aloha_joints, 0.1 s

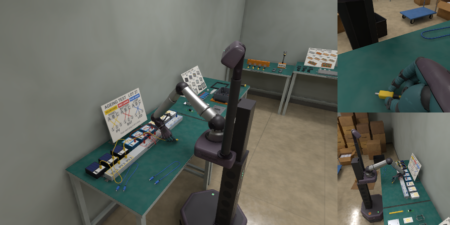R joints 14 64 17 81 -10 87 -116, 402 -40 22, -42 -42 -80, -71 71 0, 0, tips 15 36 124, 17 58 125, 7 44 70, -10 41 62, -21 40 56. Torso joints 687. Base. Camera -325 1212 1040, 47 -75 -47, -85 -53 0
[0.246, 1.123, 0.299, 1.416, -0.171, 1.514, -2.028, 0.00, 0.015, 0.036, 0.124, 0.017, 0.058, 0.125, 0.007, 0.044, 0.070, -0.010, 0.041, 0.062, -0.021, 0.040, 0.056, 0.687, 0.000, 0.000, 0.000]

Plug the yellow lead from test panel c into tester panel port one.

[0.253, 1.078, 0.308, 1.434, -0.164, 1.542, -2.026, 0.00, 0.017, 0.051, 0.119, 0.018, 0.044, 0.120, 0.007, 0.044, 0.068, -0.010, 0.041, 0.060, -0.020, 0.039, 0.054, 0.687, 0.000, 0.000, 0.000]
